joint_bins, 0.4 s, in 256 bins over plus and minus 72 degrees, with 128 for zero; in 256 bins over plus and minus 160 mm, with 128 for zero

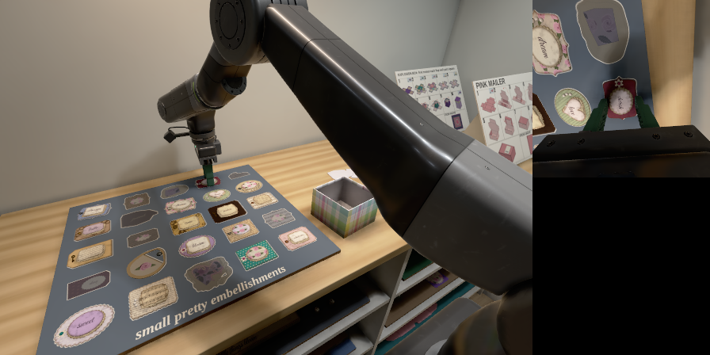R joints -14 70 40 0 70 -69, 764 109 23, 0 0 -100, 99 -13 0, 44. Torso joints 461. Base. Camera 85 276 403, 77 -41 -49, -48 -88 -1

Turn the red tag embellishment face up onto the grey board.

136 118 140 132 126 118 173 128 128 128 128
